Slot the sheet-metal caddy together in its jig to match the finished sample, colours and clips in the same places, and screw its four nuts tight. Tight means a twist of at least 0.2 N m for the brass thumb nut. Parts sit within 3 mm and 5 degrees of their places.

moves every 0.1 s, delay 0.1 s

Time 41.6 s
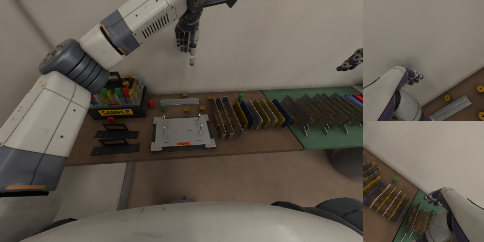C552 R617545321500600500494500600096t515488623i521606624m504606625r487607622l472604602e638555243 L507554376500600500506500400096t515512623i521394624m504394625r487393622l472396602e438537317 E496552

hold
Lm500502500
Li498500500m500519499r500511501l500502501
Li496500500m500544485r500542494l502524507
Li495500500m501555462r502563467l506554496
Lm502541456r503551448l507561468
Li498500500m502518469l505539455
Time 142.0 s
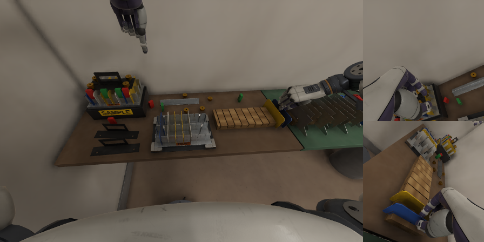C552 R616602349494597522400493505000t515539625i516555626m506543574r490540566l478539559e635563262 L470538354500600500523500403004t515467625i515439625m506456574r490460566l479461560e401508295 E496552

R500499500t500507497i501492497m500500498r500500498l501500499
R500492500t501512495i502489495m500500497r500500497l501500497
R500481500i502489495m500500497
R500466500t501513496i502489496m500500497r500500497l501500497e500492505
R499454500t501512496m500500497r500500497l501500498
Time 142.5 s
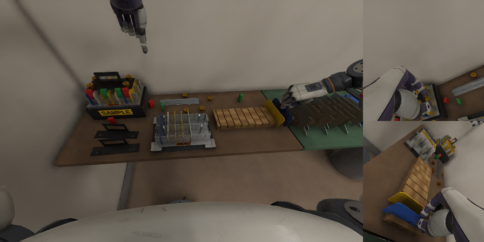C552 R616598349494597522400493505000t515541624i516553625m506544572r490540564l479539557e635563262 L470538354500600500523500403004t515467625i515439625m506456574r490460566l479461560e401508294 E496552

R497447499i502488496m500500497l500500498
R490448498m500500497r500500497l500500498
R475458495
R458471492m500500497r500500497l500501498
R447486489
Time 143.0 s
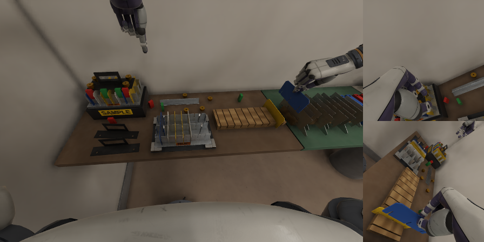C552 R611574348494597522400493505000t515541624i516553626m506544567r491540559l479539554e634559266 L470537354500600500523500403004t515467625i515439625m506456574r490460566l479461560e401508294 E496552

R443494488m500500497r499501498l500501498
R443499488
R444500489
R444500489m500501499r500502499l500501499e497503508
R443500488e495503513
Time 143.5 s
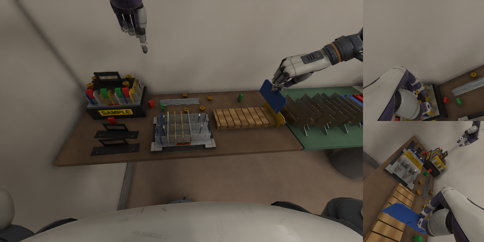C552 R583570342495597522400493505000t515541624i516553626m506544564r490541557l479540551e634560266 L470537354500600500523500403004t515467625i515439625m506456574r490460566l479461560e401508295 E496552

R443500488e492506519
R443500488e489508524
R443499489e487508527
R443499489
R443500488
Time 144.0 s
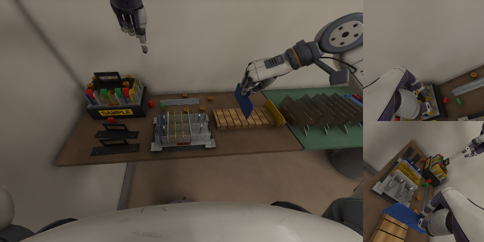C552 R553570336494597522400493505000t515541624i516553626m506545563r490542556l478541551e629563277 L470538354500600500523500403004t515467625i515439625m506456574r490460566l479461560e401508295 E496552

R443501488
R444502488
R446507489
R455520490
R467531493
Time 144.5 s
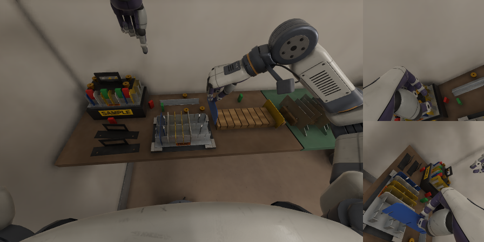C552 R523572330494597522400493505000t515542624i516553626m506545563r490542556l478541551e616567296 L470538354500600500523500403004t515467625i515439625m506456574r490460566l479461560e401508295 E496552

R482533496
R494529498
R500517500
R501506500
hold
